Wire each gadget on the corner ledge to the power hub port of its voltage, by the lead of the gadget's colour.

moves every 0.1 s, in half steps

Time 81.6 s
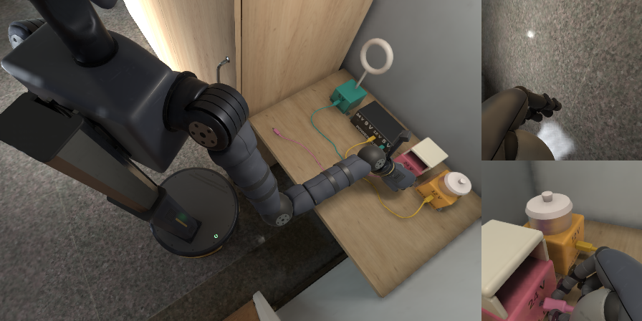C566 R635690322550576542565500424001t514536624i516559625m507545563r490543556l478542551e523668286 L380753384462577449542466416096t515512623i521394624m504394625r487393622l472396602e344670356

R508504520502500500500t508520492i501477490 L500500502
R508506516500502500500i504479492
R510506516500502500500t507520492i504480492
R512506516
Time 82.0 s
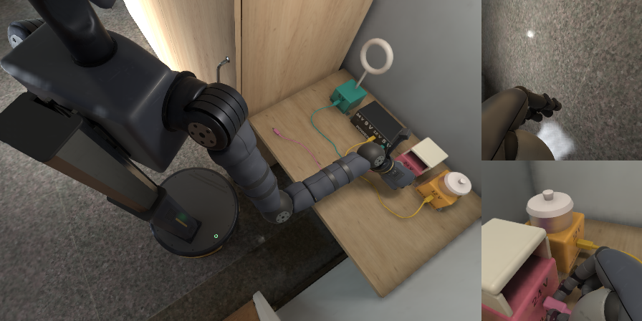C566 R635691323551576541563500422001t516536624i517559625m507545563r490543556l478542551e524668288 L380753384462577449542466416096t515512623i521394624m504394625r487393622l472396602e344670356

R512504516502500500500
hold
L502500502
R508502514
R506502512i502478491
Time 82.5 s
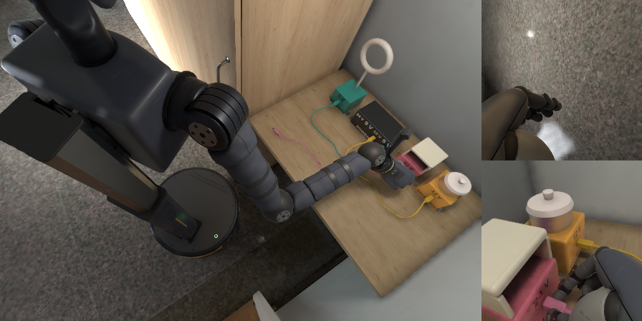C566 R636691323551576541562500422001t516536624i518560625m507545563r490543556l478542551e524668289 L380753384462577449543466416096t515512623i521394624m504394625r487393622l472396602e344670356

R504502508
R502500504t505520492i499477490e500496490
R502496504t503522492i495476489
R500494504
